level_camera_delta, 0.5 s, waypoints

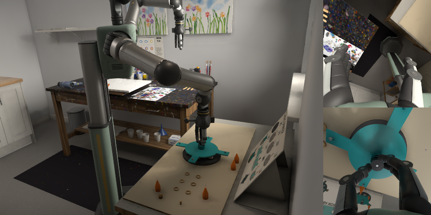R 181 595 1136, -1 100 -1, -3 1 100, 24, tips 0 -21 144, 23 11 144, 0 21 146, -23 78 145. L 123 180 1824, 0 100 0, 2 0 -100, 126, tips 0 76 145, 23 -74 147, 0 -74 147, -23 -74 147. Base. Camera 1491, -2 33 94, 100 5 0

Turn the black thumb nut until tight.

R500500498499599499486t500525488i500490496m500474489r500501500 L500500500500500500500 B500500500
